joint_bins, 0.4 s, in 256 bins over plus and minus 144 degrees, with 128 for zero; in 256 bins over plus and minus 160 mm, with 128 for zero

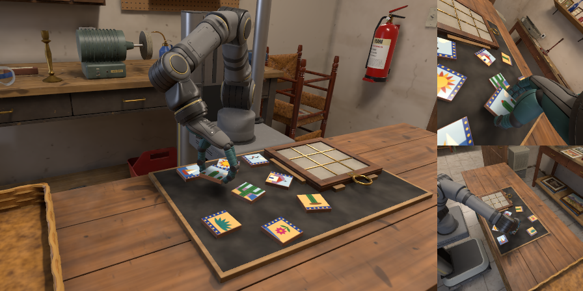R joints 42 28 -12 83 46 71 -98, 435 -288 58, 1 0 -100, 87 50 1, 48, tips 13 9 105, 17 69 105, 3 69 105. Torso joints 423. Base. Camera 927 -573 372, -79 46 -41, 49 87 5

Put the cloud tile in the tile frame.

114 110 129 151 116 99 164 104 128 128 128 128 128 128 128 128 128 128 128 128 128
